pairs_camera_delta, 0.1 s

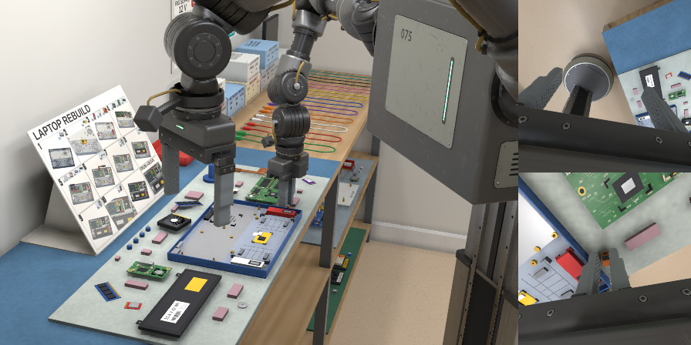R 67 71 1801, -4 93 37, 62 -27 74, 14. L -85 37 964, -4 93 37, -62 -31 72, 110. Base. Camera 766, 4 -93 -37

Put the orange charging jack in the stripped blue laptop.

R: position x=-1 y=+6 z=+4 rotation rx=+0.0 ry=+0.1 rz=+0.0 | L: position x=+0 y=+0 z=+0 | base forward=+0 left=+0 turn_left=+0.0
